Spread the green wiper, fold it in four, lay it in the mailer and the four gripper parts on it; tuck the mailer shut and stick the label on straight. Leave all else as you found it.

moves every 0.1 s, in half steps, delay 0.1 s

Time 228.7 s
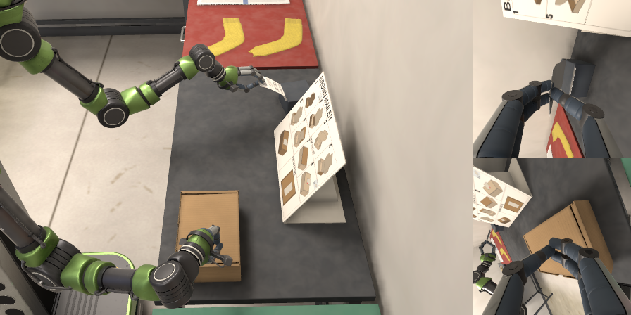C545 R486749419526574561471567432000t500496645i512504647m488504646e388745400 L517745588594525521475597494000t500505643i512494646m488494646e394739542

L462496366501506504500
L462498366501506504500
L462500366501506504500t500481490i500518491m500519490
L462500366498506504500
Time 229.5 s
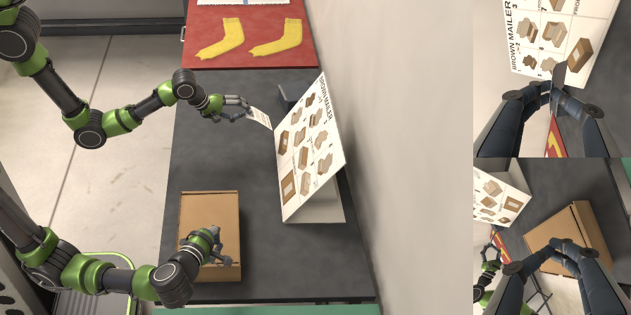C545 R486749419526574562471567432000t500496645i512504647m488504646e388745400 L505745544594530516470595495000t500505643i512494646m488494646e380747526

L462496366501504504500
L460496367498506504500
L460494367498506504500
L460494367498506504500
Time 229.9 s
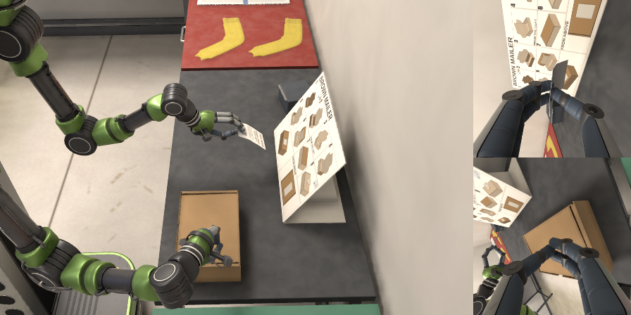C545 R486749419526574562471567432000t500496645i512504647m488504646e388745400 L500744524594532514468595496000t500505643i512494646m488494646e375748520

L461492368501506504500
L461490368499506506500
L461490368499506506500
L460490367
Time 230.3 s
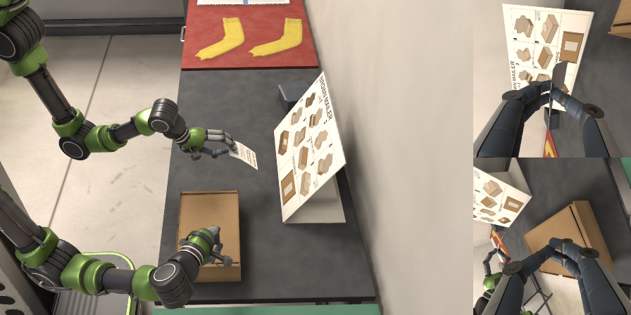C545 R486749419526574562471567432000t500496645i512504647m488504646e388745400 L493743499593535511465594497000t500505643i512494646m488494646e374748515

Rm500499499 L460490367498506504500
L460488367498506504500
L460488367499506506500
L458488368499506506500
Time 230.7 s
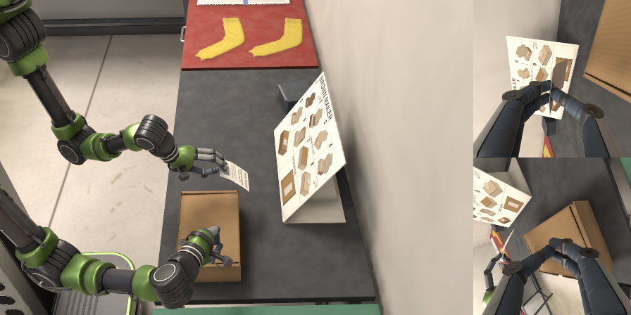C545 R486749419526574562471567432000t500496645i512504647m488504646e388745400 L487742477592537508463593497000t500505643i512494646m488494646e375747509

L460488367499506506500
L461490371
L462494377500506503500
L466504397500504503500
